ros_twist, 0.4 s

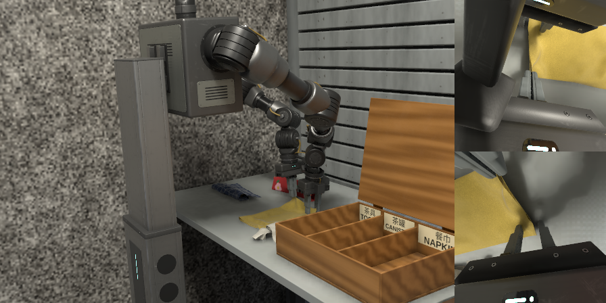R 497 -10 15, 0 11 -99, 100 0 0, 32. L 481 86 56, 0 -12 -99, -100 -1 0, 2. Base. Camera -636 -1492 639, 46 86 -21, 87 -48 -6

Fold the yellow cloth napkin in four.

right_twist: {linear: {x: -0.011, y: 0.001, z: 0.000}, angular: {x: 0.00, y: 0.00, z: 0.00}}
right_gripper: {position: 0.000}
left_twist: {linear: {x: 0.000, y: 0.000, z: 0.000}, angular: {x: 0.00, y: 0.00, z: 0.00}}
left_gripper: {position: 0.000}
cmd_vel: {linear: {x: 0.000, y: 0.000}, angular: {z: 0.000}}
